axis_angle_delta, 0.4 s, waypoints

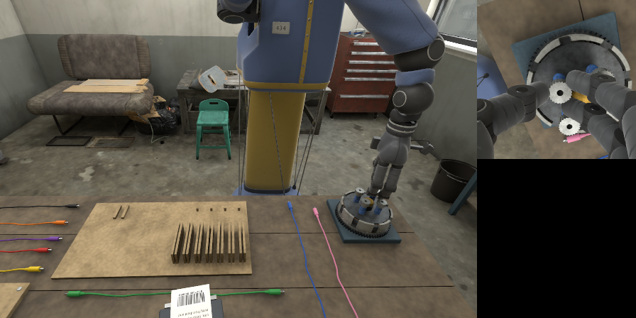R 685 197 119, 1 1 -100, 95 -33 1, 13, tips 0 -18 177, 15 19 178, -15 16 178. Base. Camera 1228 -191 579, -82 -1 -57, -2 100 1

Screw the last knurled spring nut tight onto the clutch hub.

position: 0.1 0.2 -0.1; rotation: 0.00 0.01 -1.00 43.5; gripper: 0.0; thumb: 0.0 0.9 -0.4; index: 0.0 -0.9 -0.2; middle: 0.0 -0.6 -0.3
base: 0.0 0.0 0.0
